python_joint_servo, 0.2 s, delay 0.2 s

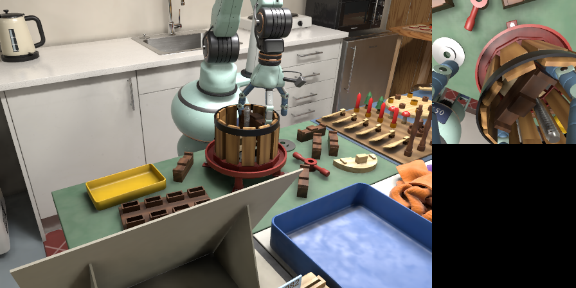R joints 18 11 107 0 53 73, 409 -148 159, -1 -5 -100, -2 -100 5, 125, tips 0 -73 147, 60 34 147, -60 33 147. Torso joints 243. Base. Camera 1138 -778 576, -74 48 -47, 54 84 -1
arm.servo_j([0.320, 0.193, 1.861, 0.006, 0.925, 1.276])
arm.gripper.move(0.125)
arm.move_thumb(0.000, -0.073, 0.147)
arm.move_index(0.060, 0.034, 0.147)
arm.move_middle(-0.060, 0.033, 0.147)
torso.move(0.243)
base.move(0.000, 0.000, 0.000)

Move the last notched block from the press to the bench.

arm.servo_j([0.321, 0.102, 1.754, 0.005, 1.122, 1.242])
arm.gripper.move(0.110)
arm.move_thumb(0.000, -0.074, 0.146)
arm.move_index(0.053, 0.032, 0.149)
arm.move_middle(-0.052, 0.031, 0.149)
